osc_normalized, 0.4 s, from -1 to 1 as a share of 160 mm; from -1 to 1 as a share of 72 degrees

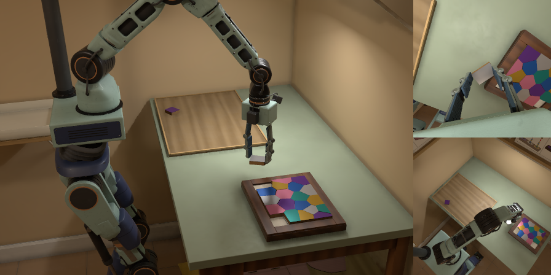R 513 -165 90, 0 0 -100, 70 -71 0, 57. Base. Camera 89 -1541 907, 16 87 -47, 98 -20 -3

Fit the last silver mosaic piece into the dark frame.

[-0.076, -0.452, -0.066, -0.006, -0.002, 0.288, 0.24, 0.000, 0.000, 0.000]
